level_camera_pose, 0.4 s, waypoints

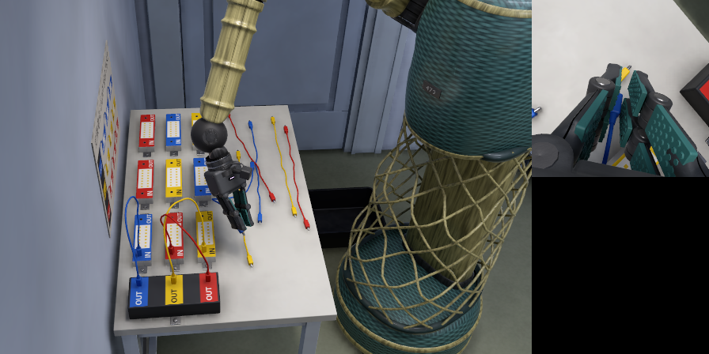R -11 1112 1044, 36 84 -42, -75 -1 -66, 11. Camera 1219, 3 68 74, 100 -4 0
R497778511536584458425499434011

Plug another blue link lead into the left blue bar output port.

R481777522515598490445499417000
